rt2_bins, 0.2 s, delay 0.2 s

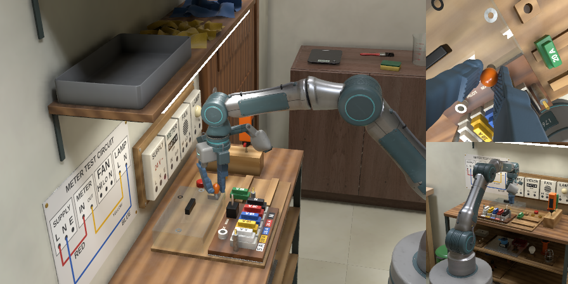R 640 -208 110, 0 -1 -100, -95 -32 0, 20. Base. Camera 740 1211 984, -5 -89 -45, -100 8 -4

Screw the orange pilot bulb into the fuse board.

0 128 160 123 129 129 184 211 128 128 128
